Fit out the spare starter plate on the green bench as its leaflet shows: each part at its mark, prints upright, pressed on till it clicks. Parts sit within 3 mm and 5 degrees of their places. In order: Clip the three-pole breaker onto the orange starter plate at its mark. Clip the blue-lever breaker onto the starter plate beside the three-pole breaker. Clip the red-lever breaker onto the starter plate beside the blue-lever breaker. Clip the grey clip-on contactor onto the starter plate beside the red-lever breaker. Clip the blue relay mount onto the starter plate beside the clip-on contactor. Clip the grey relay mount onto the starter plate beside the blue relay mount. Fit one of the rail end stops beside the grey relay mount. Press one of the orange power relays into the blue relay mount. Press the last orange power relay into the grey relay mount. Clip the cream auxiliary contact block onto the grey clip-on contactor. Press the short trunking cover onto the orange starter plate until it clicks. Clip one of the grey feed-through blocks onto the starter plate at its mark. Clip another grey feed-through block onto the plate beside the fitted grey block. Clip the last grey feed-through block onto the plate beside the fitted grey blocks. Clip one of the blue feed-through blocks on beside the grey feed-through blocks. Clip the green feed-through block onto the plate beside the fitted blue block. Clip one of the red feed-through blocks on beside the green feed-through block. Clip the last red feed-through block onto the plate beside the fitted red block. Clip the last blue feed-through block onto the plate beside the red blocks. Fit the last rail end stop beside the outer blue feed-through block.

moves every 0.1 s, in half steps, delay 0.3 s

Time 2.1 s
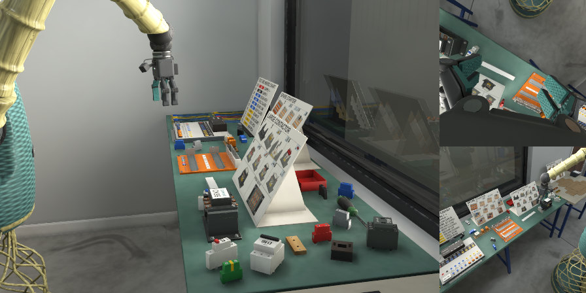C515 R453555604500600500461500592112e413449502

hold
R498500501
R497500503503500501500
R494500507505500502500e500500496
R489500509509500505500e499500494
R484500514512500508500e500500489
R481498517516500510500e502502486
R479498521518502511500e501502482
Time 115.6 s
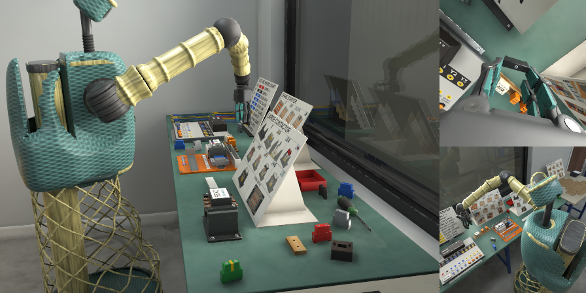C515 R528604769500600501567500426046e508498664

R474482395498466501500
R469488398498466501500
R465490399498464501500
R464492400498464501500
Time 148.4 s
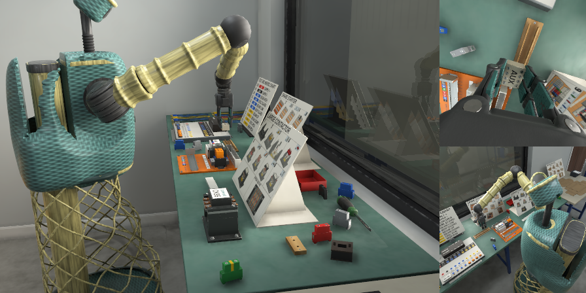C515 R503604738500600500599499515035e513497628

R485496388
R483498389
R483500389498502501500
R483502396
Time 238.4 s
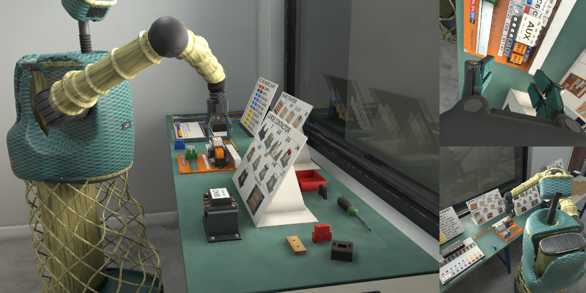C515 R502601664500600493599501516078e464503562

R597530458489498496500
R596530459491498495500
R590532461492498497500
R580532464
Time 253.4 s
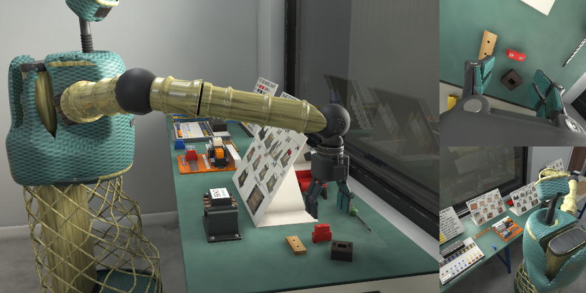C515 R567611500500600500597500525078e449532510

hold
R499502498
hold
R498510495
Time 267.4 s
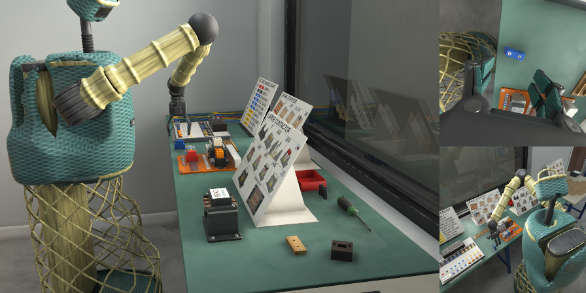C515 R448615741500600499600500504078e485497643

hold
hold
R499512498501500502477
R500524500
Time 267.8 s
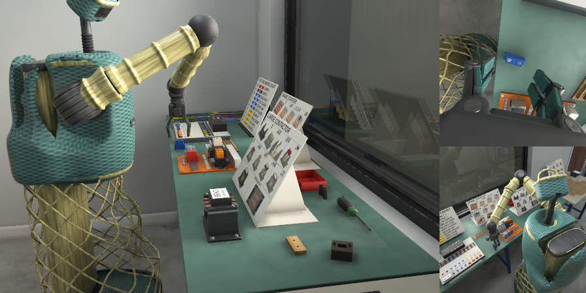C515 R448616741501600500600499504078e485498644

R500534500500502500500
R498538501500502500491
R498532501
R498520501500500500481
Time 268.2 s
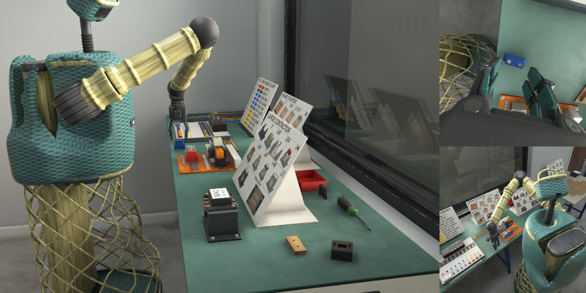C515 R448621741500600500600500504054e486500646

R500510500
R499506498
hold
hold
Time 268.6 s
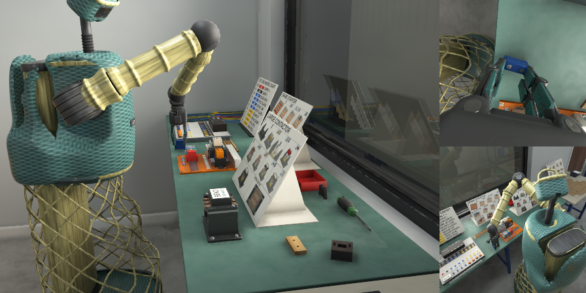C515 R448625741500600500600500503037e486502648

R500496500
R499482498
R499466494
R504456485
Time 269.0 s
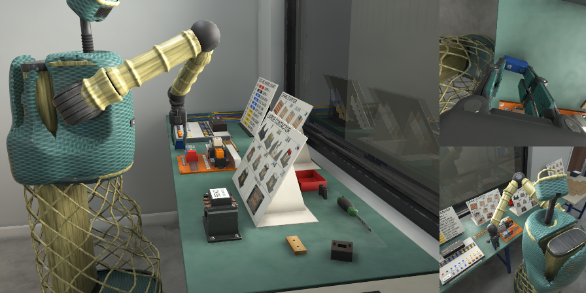C515 R448625741500600500600500503036e486502647

R509448463
R517444440
R520444423
R523446415500498500500
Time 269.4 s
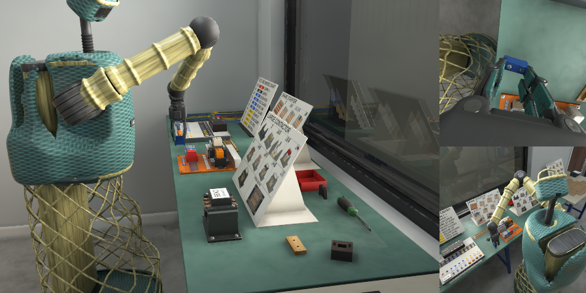C515 R449616737500600500600500503036e486497640

R523452410498494501500
R524460408498490501500
R525466405498488501500
R526472403498488501500
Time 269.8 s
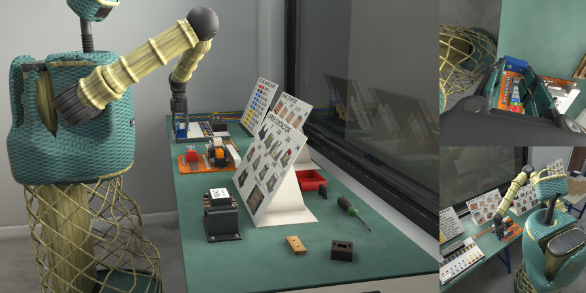C515 R454605719500600501600500505036e485491618

R525482401497490499500
R527492400
R527504400
R529518404500500500500
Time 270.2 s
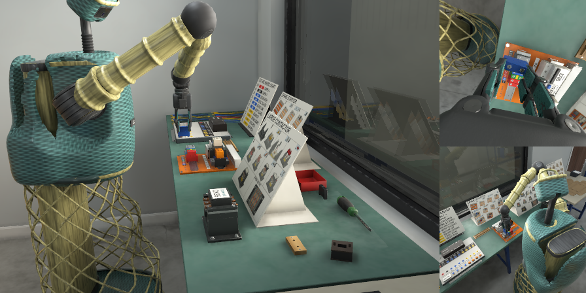C515 R459599698500600500599500513036e483489592

R528536417
R526552436
R521562469
R514564496
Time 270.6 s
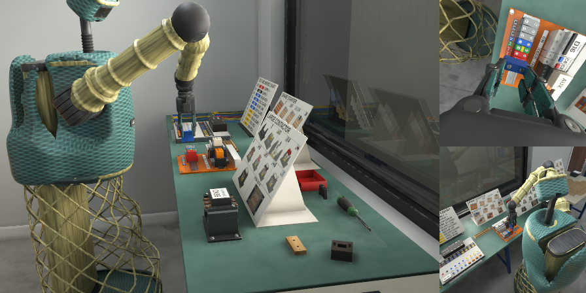C515 R465603678500600501599500514036e479493570

R508550507
R503532507
R499514503500500500500
R498504501
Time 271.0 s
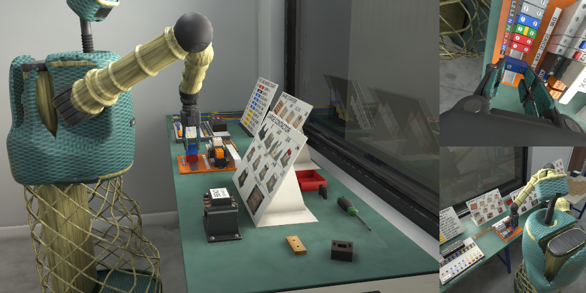C515 R469615674500600500599500514036e482500570

hold
hold
hold
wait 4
R501504506
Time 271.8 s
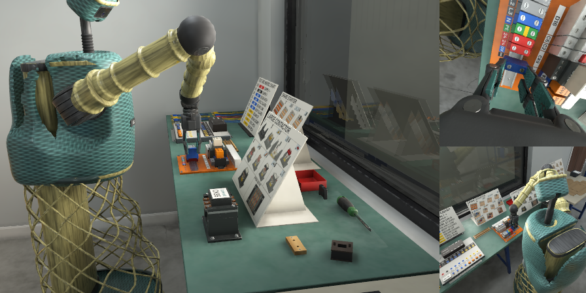C515 R468617675500600500599500514036e483501571

R499510512
R498514514
R499514512502500499500
R499514507
R499514503
R499514503
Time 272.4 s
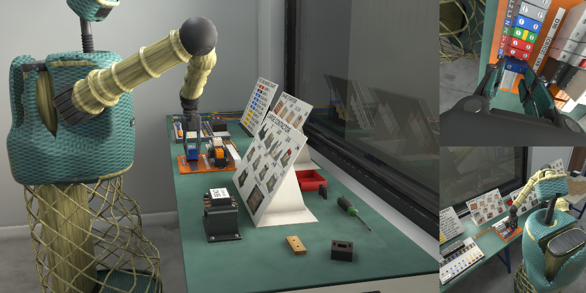C515 R468620677500600500599500514036e485502574

R499516503
R500520500497500499500
R502524499
R502530499497500499500
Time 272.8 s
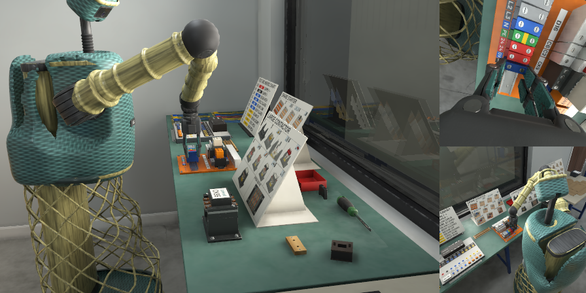C515 R468623678500600501599500514036e486504576

R502534499496500500500
R502536499
hold
hold
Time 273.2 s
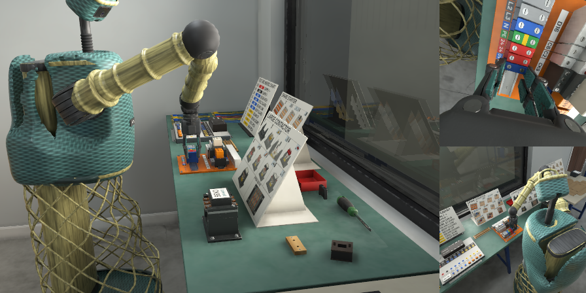C515 R468623678500600501599500514036e487504576

R500520500496500500500
R500508500500500500500
R500502500
R500496500
hold
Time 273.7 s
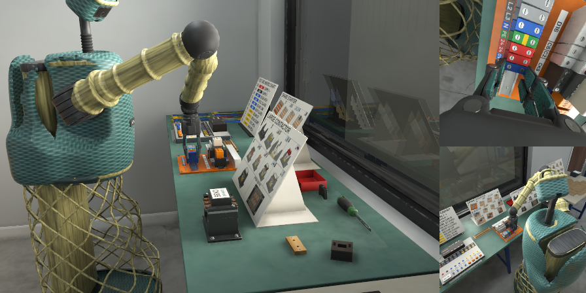C515 R468623678500600501599500514036e486504575

hold
R500496500500500500514
hold
hold
hold
